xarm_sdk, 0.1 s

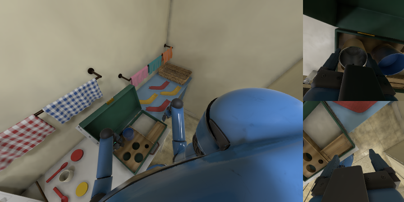R 392 -365 204, 17 0 -99, 0 -100 0, 94. L 434 86 93, 0 0 -100, 42 -91 0, 78. Base. Head -29 51. Camera 97 -37 925, 55 -31 -78, -49 -87 0
right.set_servo_cartesian([392.2, -365.2, 203.7, 179.8, -9.9, 0.0])
right.set_gripper_position(849)
left.set_servo_cartesian([434.4, 85.9, 92.7, 179.9, 0.0, 25.0])
left.set_gripper_position(708)
base.move(0.0, 0.0, 0.0)
head.move(-29.4, 50.9)

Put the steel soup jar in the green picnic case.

right.set_servo_cartesian([392.2, -365.5, 203.9, 179.8, -9.9, 0.0])
left.set_servo_cartesian([433.3, 85.8, 87.9, 179.9, 0.0, 24.9])
left.set_gripper_position(652)
